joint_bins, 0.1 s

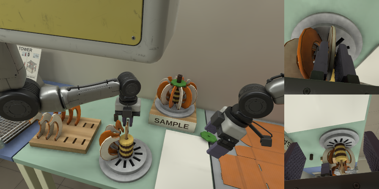R joints 60 76 -130 128 34 -29 -14, 181 -312 196, 0 34 -94, -100 0 0, 94. L joints 1 8 -54 102 5 -96 68, 258 -5 125, 1 0 -100, 24 -97 0, 14. Torso joints 671. Base. Camera -245 -170 577, 84 19 -52, 25 -97 6

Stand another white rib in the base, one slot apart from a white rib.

128 128 128 128 128 128 128 254 128 128 129 141 129 115 128 38 128 128 128 128
